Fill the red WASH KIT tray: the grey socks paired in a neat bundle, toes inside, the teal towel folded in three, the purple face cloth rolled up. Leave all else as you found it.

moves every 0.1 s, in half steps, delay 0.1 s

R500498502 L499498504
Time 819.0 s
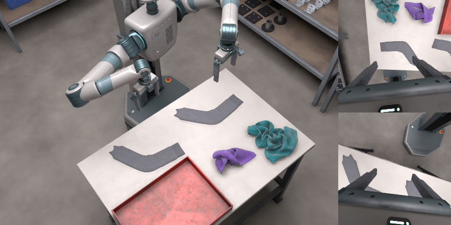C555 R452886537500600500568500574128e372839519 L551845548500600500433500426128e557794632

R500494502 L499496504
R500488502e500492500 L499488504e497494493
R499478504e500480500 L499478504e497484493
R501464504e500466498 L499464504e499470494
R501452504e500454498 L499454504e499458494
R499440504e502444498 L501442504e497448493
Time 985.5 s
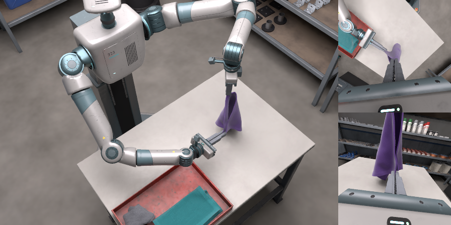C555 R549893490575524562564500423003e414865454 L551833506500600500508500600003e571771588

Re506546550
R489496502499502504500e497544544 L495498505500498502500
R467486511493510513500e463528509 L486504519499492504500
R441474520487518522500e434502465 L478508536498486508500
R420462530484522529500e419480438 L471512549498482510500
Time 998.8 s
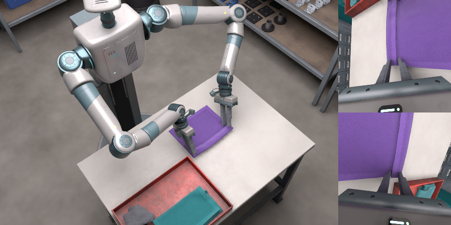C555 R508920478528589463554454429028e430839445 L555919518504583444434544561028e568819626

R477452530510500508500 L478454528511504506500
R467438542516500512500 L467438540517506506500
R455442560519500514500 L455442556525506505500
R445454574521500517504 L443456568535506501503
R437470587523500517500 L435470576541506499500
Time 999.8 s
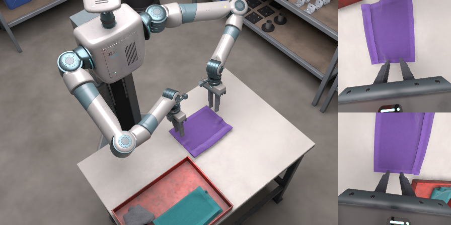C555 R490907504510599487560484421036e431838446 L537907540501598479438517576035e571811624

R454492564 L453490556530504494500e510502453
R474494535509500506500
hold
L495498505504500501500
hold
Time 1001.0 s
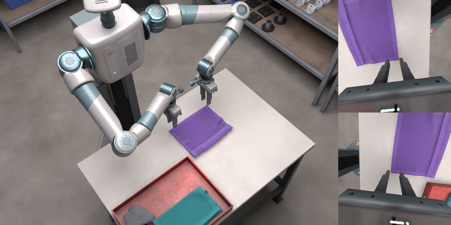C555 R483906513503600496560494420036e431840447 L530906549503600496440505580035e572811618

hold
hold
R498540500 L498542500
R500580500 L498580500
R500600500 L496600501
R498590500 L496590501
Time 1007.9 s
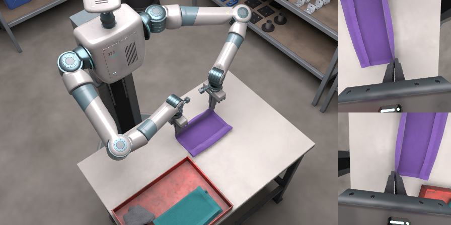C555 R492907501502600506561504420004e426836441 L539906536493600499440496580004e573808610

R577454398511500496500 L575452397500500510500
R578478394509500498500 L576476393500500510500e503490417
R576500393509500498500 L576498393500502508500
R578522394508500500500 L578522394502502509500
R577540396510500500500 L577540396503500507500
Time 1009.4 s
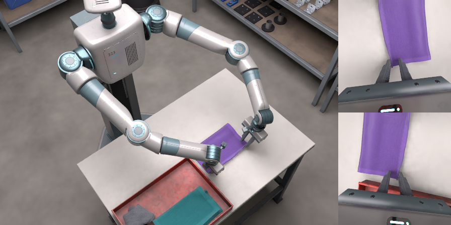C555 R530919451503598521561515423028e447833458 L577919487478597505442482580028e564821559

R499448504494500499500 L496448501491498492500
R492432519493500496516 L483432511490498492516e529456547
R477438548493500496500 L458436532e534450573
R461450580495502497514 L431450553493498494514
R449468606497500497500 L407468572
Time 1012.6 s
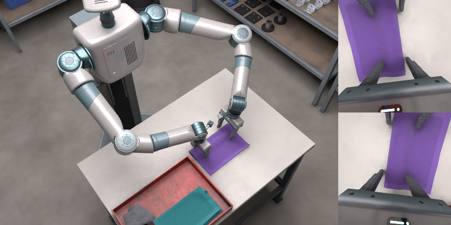C555 R518922481505599516561510421083e434840449 L552921506483599499441491580083e571818583

hold
R496506501502500502497 L496508501502500502497
L495506503
R495506503504500501497 L495506505503500503497
hold
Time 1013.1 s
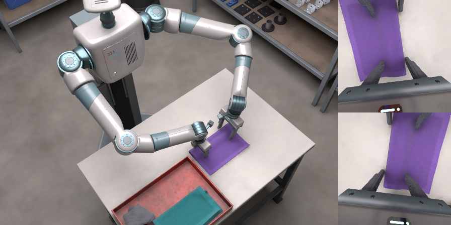C555 R519922480505599515561509421075e434840449 L553922506484599498441492580074e571818583

R495506503504500501497 L495506505503500503497
hold
R493506505502500502497 L495506505503500503497
hold
R493506505502500502497 L495506505503500503497
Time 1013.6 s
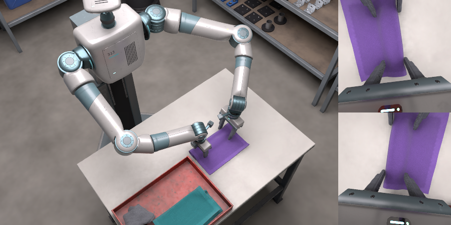C555 R519922480506599516561509421069e433840449 L553922506484599498441491580068e571818583

hold
R495504503503500503497 L492506507504500501497
hold
R495504503503500503497 L492506507504500501497
hold
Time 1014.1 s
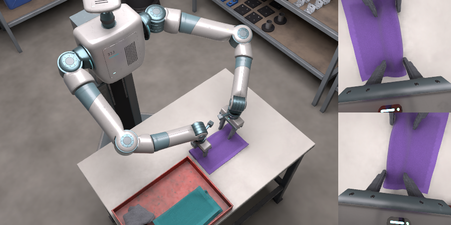C555 R519922480505599516561509421061e434840449 L553922506484599499441491580060e571818583

R495506503502500500497 L495506505502500502497
hold
R493504505502500500497 L495504505502500502497
hold
R493504503502500502497 L495504505503500503497
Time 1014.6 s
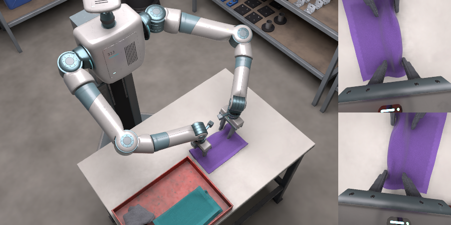C555 R519922480506599516561509421055e433840449 L553922506484599498441491580055e571818583

R495504503
R495504503502500502497 L495504505504500501497
hold
R495504503502500500497 L495504505502500500497
hold
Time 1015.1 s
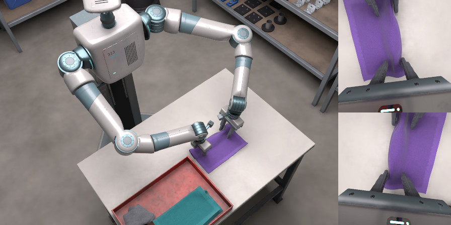C555 R519922480505599516561509421047e434840449 L552922506484599499441491580046e571818583

R495504503502500500497 L495504505502500502497
hold
R495504503502500502497 L497504503502500502497
hold
R495504503502500502497 L495504503502500500497
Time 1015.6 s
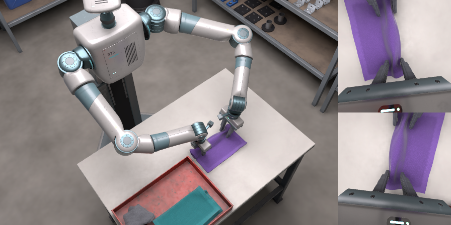C555 R519922481505599516561509421042e434840449 L552922506483599499441491580041e571818583

hold
R495504503502500500497 L495504503502500500497
hold
R496504501502500500497 L495504505502500500497
hold
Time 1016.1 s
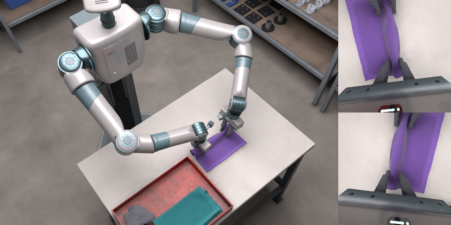C555 R519922481505599516561510421034e434840449 L552922506483599499441491580033e571818583

R494502501502500500497 L495504505502500500497
hold
R493502503500500500497 L497502503502500502497
hold
R496502501500500502497 L497502503502500502497
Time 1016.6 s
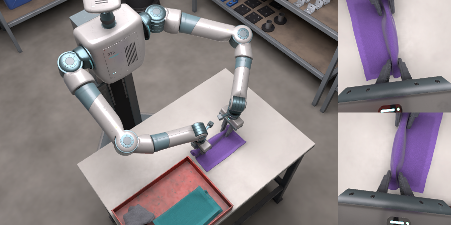C555 R518922481505598516561510421029e433840449 L552922506483599499441491580027e571818583

R496502501
R496502501502500502497 L495502503502500500497
hold
R496502501500500500497 L495502503502500500497
R496502501500500500500
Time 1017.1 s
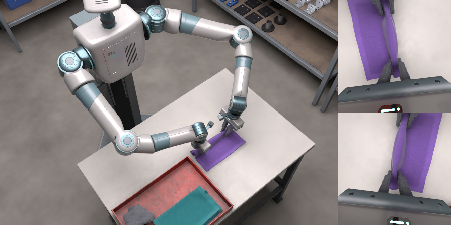C555 R518922481505598517561510421023e434840449 L552922506483598500441490580021e571818583

R496504501500500500497 L495502503500500500497
hold
R496504501500500500497 L497502503500500500497
hold
R490482508495500497497 L492480510497498497497
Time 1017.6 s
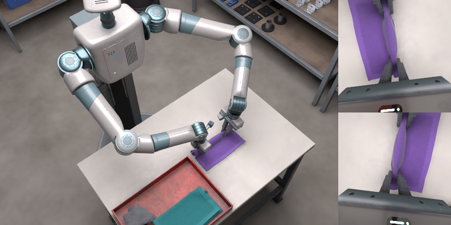C555 R519922481505599516561510421020e434840449 L552922506483599499441490580017e571818583

R479442520486502491500 L482440525488496489500
R473400529477504483497 L474400533477496481500
R471368533470506477500 L472368535468494477500e517434604
R476368526465506474497 L478368526465494474497
R488388508465506472500 L490388508463494474500
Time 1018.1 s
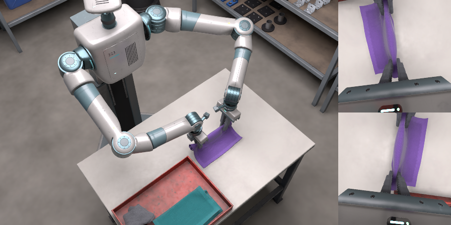C555 R515908485515599504560494420015e430831442 L549908510493599487439506579014e574809598

R507432487465506474500 L507432487465494474500
R524486464466506476497 L524484464466494476500
R535534452470506479500 L535530452470494477500
R538564447474506480500 L538562447474496480500
R536580448477504483500 L536578446477496483500
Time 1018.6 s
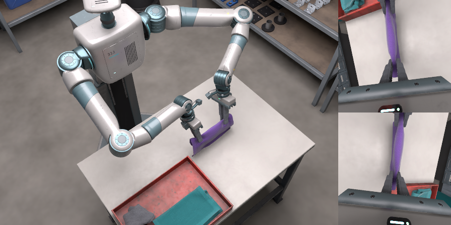C555 R518900481530593481553467422014e431829442 L552900506510593465439533572014e573811605

R533584450479504483500 L533584450479498483500
R530582455483502486500 L530582455483498486500
R525576458486502489500 L527576461484498488500e488554469
R519560469490502492511 L520558472490498492510e491540476
R510532482 L512532484
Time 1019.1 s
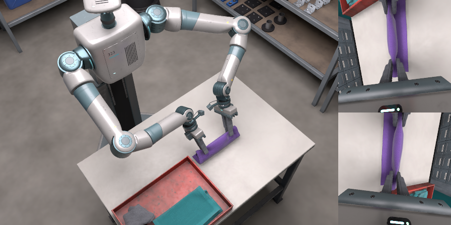C555 R525916472538587469548453426019e431838446 L559916497519587455442547566014e572822600

R503506495497500497524 L503506495497500497529
R498488502500500500500 L498488502500500500500
R492476510507498506504 L492478510507500506503
R489456514516496512500 L489456512516502512500
R487442514525496518500 L489442514525504518500
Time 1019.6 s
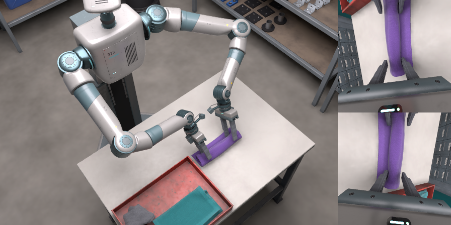C555 R526917471538587469547453426052e431837445 L560917496519587454442547566052e572821600

R487436512532494523500 L487434512532506523500
R496442501537494528497 L495442503537506526497
R507456487539494529500 L505456487539508529500
R518470475541492529497 L516472475541508529500
R525482469541492529500 L522482466540508531497
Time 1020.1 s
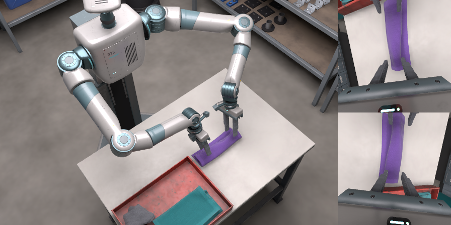C555 R525907471523597490556478420046e433829443 L560907497503597474439522576049e573810590

R522486472534494524497 L515486466533506526500e486486401
R514490483523496515500 L507488477521504519497
R505494495511498506497
R498496500 L497494497503500503497
R498496502500500498497
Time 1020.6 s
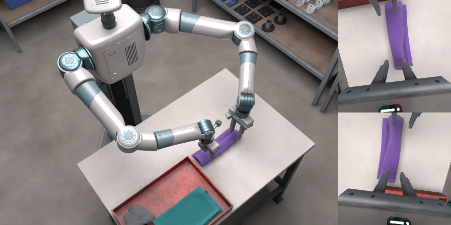C555 R529905466511599508560500420040e438827446 L563905492488599492440500580040e572808578

L498496500500500498497
L498498500
R496500499500500500500
R496516501 L495516503498498500500
R495546503500498500500 L494544507498496500500
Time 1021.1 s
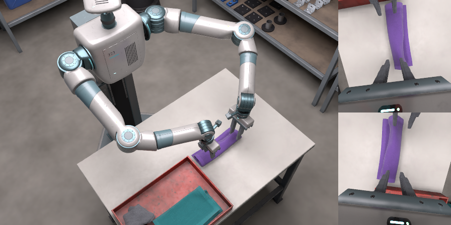C555 R529905466511599509560500420037e438827446 L563905492489599492440500580037e572808577

R495568503500496500500 L494568509
R497574503 L494576507
R498568502 L497570503
R498562502 L498562502
R498550502 L498548502
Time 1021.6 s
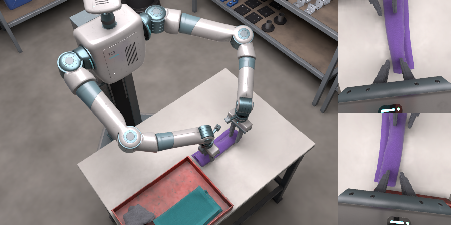C555 R529917467511599509562500421037e439834450 L563917493489599491439500579037e571815576

R496534501 L498534502
hold
R496516499500500500463 L498518500500500500463
hold
R498514500
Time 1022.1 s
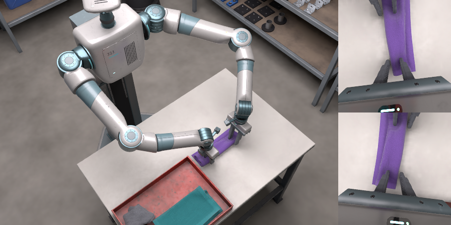C555 R529921467511599509562500421020e439836451 L562921493489599491439500579010e570817575

hold
R497510497496500499500 L500512502498500498500
R493490503488502491500 L496492507490498490500e509484526
R488468508477504483500 L493470513477496481500
R480456516468506477500 L487458522469494475500
